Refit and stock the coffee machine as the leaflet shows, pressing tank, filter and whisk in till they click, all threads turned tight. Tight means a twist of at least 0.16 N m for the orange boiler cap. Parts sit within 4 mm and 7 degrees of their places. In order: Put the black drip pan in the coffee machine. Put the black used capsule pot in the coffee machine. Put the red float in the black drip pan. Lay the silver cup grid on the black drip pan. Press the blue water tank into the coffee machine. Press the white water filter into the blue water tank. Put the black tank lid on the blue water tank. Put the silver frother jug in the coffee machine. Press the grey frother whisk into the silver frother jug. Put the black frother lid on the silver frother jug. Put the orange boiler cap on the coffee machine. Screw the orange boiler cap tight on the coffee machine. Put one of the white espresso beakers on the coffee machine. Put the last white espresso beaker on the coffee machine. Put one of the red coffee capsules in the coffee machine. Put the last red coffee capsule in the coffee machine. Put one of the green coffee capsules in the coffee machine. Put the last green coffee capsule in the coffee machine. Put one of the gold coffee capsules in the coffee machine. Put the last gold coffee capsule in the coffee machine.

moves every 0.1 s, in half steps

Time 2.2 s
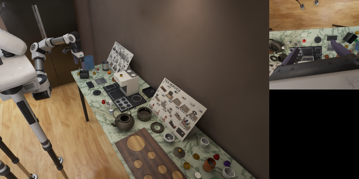C539 R399655508500600501433499574110e318632527

hold
R500494500
R500480500e500482500
R500468500e500466500
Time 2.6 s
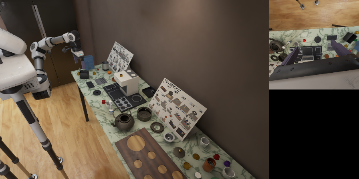C539 R399652509500600501433499574110e318631527

R500464500e498460500
R500476500e498472500
R500490500
hold
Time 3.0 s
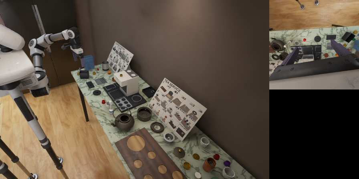C539 R399648508500600501433499574110e318624527

hold
R500498500
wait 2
B501498500
B503494499
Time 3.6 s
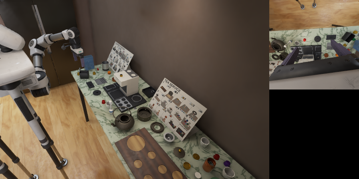C539 R399648508500600501433499574110e318625527

B506490498
B508487497
B509484497
B511481497
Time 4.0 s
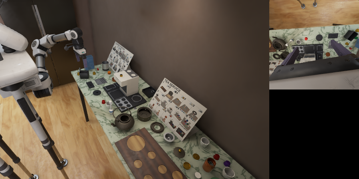C539 R406648506500600501433499574110e325625525

B513477496
B515474495
B516471495
B518468495
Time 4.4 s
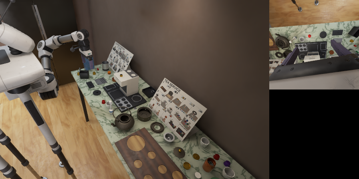C539 R419648501500600501434499575110e338625521

B519466494
B520464493
B522462493
B523459493
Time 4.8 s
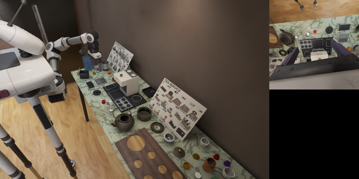C539 R437648493500600501436499577110e357625514

B524458492
B524456492
B525456492
B525455492
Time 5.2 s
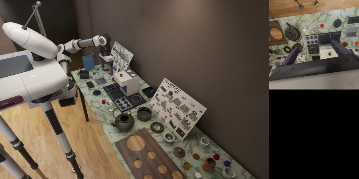C539 R459648482500600501437499578110e379625506

B526454492
B526453492
B526454491
B526454491
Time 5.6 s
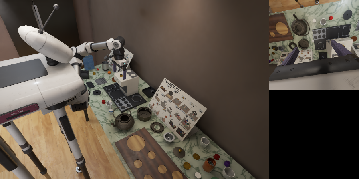C539 R482648471500600501439499580110e403625497

B526455492
B525456492
B524457492
B523458493
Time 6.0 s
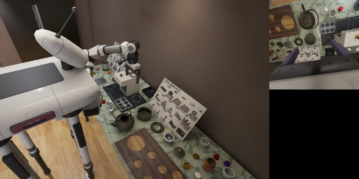C539 R504648460500600501441499581110e425625487

B523460493
B522462493
B520464493
B519466494
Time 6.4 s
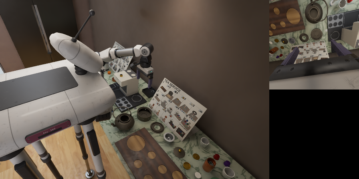C539 R523648450500600501443499582110e445625479

B518469494
B516471495
B514474496
B512478496
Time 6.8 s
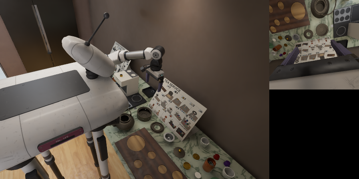C539 R536648442500600501444499583110e459625472

B511481496
B509484497
B507488498
B505492499
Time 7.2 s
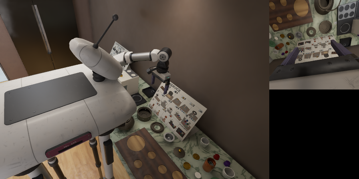C539 R545648437500600501445499584110e467625468

B503495499
hold
hold
hold
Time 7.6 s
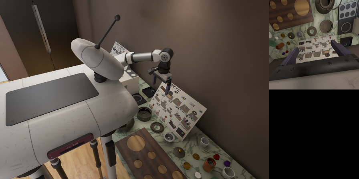C539 R546648436500600501445499584110e469625467

hold
hold
R499508515500500500460
R499516535500498500460
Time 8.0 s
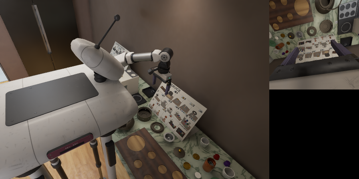C539 R546649437500600501445499584110e469625467

R499528560500490500460
R498538578502478498500
R497544593503460497500e462522502
R497546601503446497460e460512496
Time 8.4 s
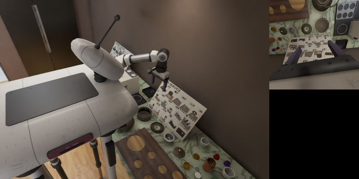C539 R546656453501600501432500573085e463631469

R498544597503438497460e468504493
R499542588505434497460
R499538582507432496460
R496536579506432499500
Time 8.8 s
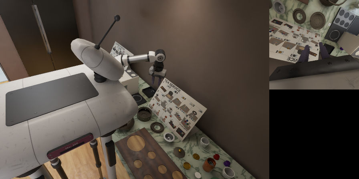C539 R545665472502600505406500534027e458632468

R496536579506432499500
R497536580506432499500e504510507
R497538582506432501500e512524516
R498544586506434501500e516522515
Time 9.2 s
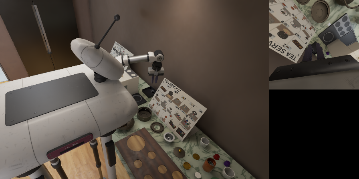C539 R545673489499600509401500485016e459634469

R498552595506438501500
R497558599506446501500
R497566599504464501500
R498572597502482502500
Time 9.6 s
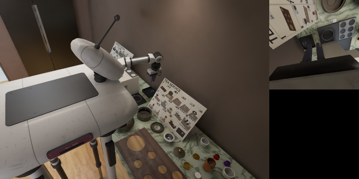C539 R544685510494599510414500449016e463639473

R497580593
R498586584
R499596572
R501600561
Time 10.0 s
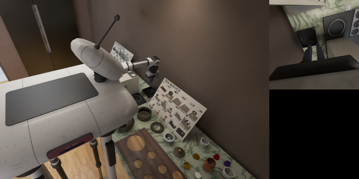C539 R543703528493599510416500446016e469649477

R501600545
R502592528
R501572514
R501548504
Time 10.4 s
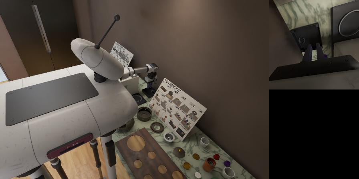C539 R543722535493599510416500446016e472659479

R502528500
R500516500
R500508500
hold
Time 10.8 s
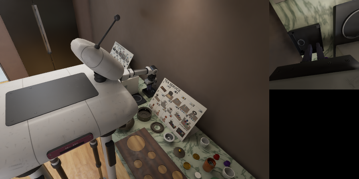C539 R543726535494599511415500447016e472662480

hold
hold
hold
R500516498
R499534496502498500500
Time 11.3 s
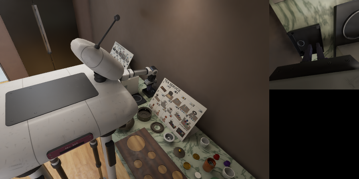C539 R543727535494599511415500447016e472662480

R496548493
R492548490
R484534485
R480518484
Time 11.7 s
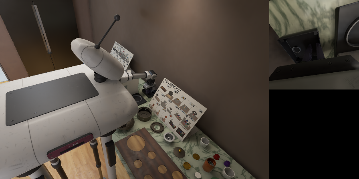C539 R541737532494599512416501446016e469666480

R478506482
R477502480
R475500481
R475500481
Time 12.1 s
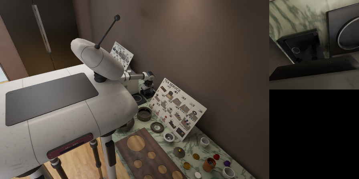C539 R536737528494599512416501446016e463665478

R480498484
R485498489
R495490495
R500482500
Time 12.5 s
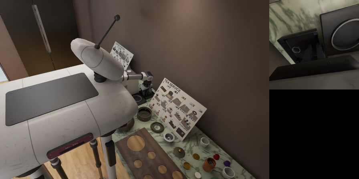C539 R534736526494599512416501446016e459664477

R507468505
R515462511498500498500
R534464523495500497500
R551472536490500494500
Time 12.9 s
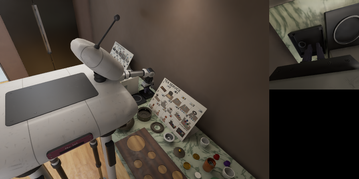C539 R539729530495599509416501446016e463662478

R562482542488500492500
R563490544488500492500
R551494536492500493500
R536498525497500497500
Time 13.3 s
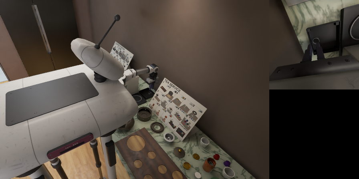C539 R550726538501600501416501446016e479664480

R520500516
R512500510
hold
R502500502
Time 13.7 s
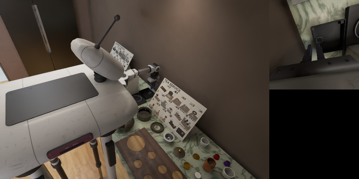C539 R553726540501600501416501446016e484665480

hold
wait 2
R498518502
R498538502
R498548500
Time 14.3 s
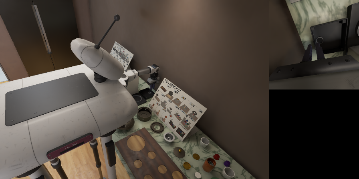C539 R552730540501600501416501446016e484667480

R500544500
R500530500
R500518500
R500508500
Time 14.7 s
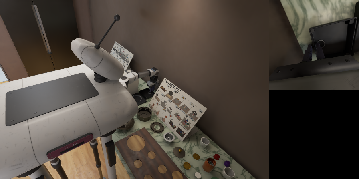C539 R552737540501600501416501446016e484670481

hold
hold
hold
R500500500500500500484
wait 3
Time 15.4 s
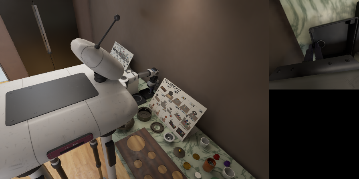C539 R552738540501600501416501446003e484671481

hold
hold
hold
hold
R500482500
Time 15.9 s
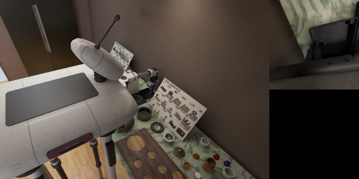C539 R552738540500600501416501446002e484671481

R500462500
R498434498500494500500
R497414497500488500500
R495394495500476500500
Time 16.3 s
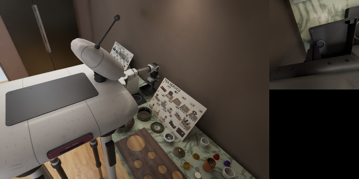C539 R552722540501600502420502441002e483664480

R490386492498464500500
R485384487498450500500
R477388480498442500500
R472398473500436500500
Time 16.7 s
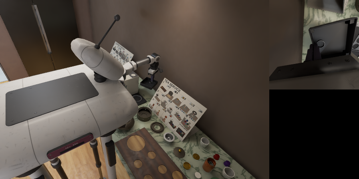C539 R548698536501600502447502415002e480651479

R467412468500434500500
R459428462498434500500
R451442453498434500500
R445460446498434500500
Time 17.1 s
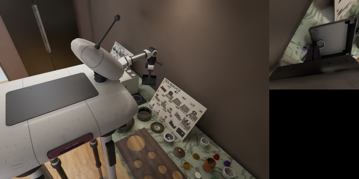C539 R539684527500600502494502400002e469641475

R442474439498434498500
R446484432498434498500
R455486424498432500500e428488470
R465486415498432500500e435500475
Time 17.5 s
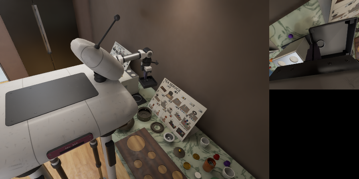C539 R529680512500600502542502409002e452635468

R474486407498434500500e442504476
R482484397498436498500e450502476
R490482388498436498500e459504480
R499482384498444500500e470500484
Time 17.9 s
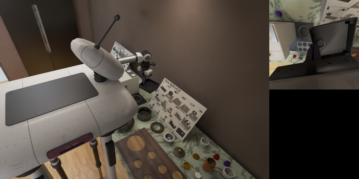C539 R525677490500600502579501439002e441635463

R508484384498454500500e484502491
R512484393498470498500e496506499
R512486405498482498500e500498498
R511490428
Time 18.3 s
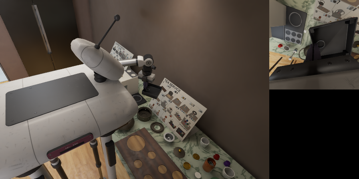C539 R527674468500600502590501456002e439635461

R510492451
R508496472
R506498482
hold
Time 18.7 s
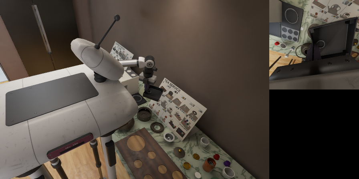C539 R528673463500600502590501456002e440633461

hold
hold
hold
Re505522513
Re510542527
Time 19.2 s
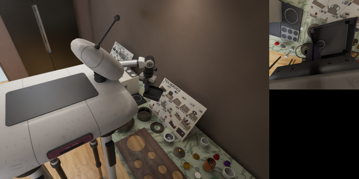C539 R528673463500600502590501456002e440634462

Re513550530
hold
hold
hold
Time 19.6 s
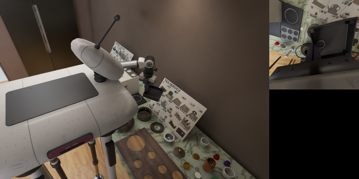C539 R528673463500600502590501456002e442640465

B499501500
B497504500
B495509500
B491514500
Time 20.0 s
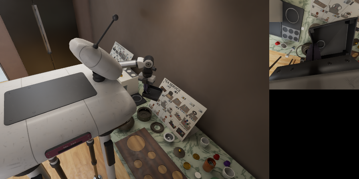C539 R526673464500600502590501456002e440640466

B488519500
B485523500
B483527500
B480531500
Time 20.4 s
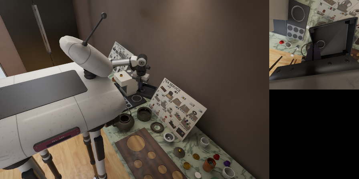C539 R515673469500600502590501456002e430640471

B478535500
B476538500
B475540500
B473541500
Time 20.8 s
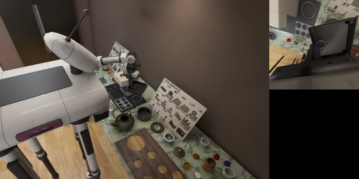C539 R497673477500600502590501456002e413640479

B472543500
B472544500
B472544500
B472544500
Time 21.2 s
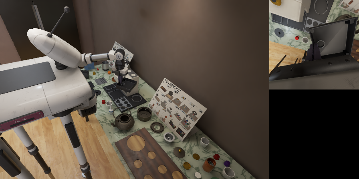C539 R477673486500600502590501456002e393640488

B473543500
B474541500
B475539500
B476537500
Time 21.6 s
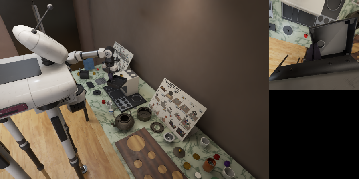C539 R458673495500600502590501456002e374640496

B478534500
B481530500
B483527500
B486522500
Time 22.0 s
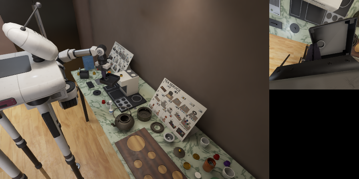C539 R445673501500600502590501456002e359640503

B489518500
B492513501
B495508500
hold
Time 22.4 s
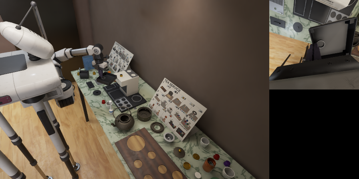C539 R439673503500600502590500456002e353640506

hold
hold
hold
hold
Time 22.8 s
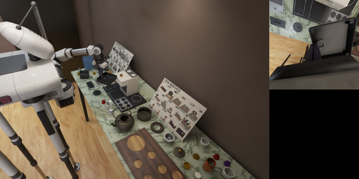C539 R439673503500600502590501456002e353640506

hold
hold
R493514497500498500500
R486532493500494500500
R479554488500480500500
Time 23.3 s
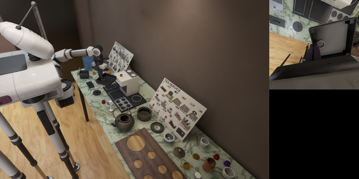C539 R438677502500600502590501457002e351642505

R474568485500464500500
R476574485500450498500
R481574488498440498500
R486572493498436498500
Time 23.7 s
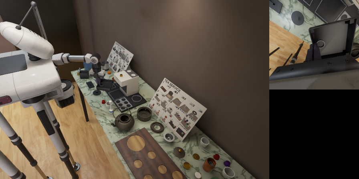C539 R433692500500600501600500490002e344644502

R493570497500436500500
R505568503500436500500e503504503
R514568509500440500500e515508513
R524570515500448498500e527512521
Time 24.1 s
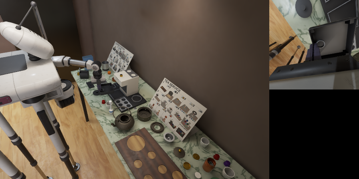C539 R434707500500600501593500536002e344645502

R529568518500460498500e532514524
R526556515500476500500e530518524
R516540509502490500500
R507524505
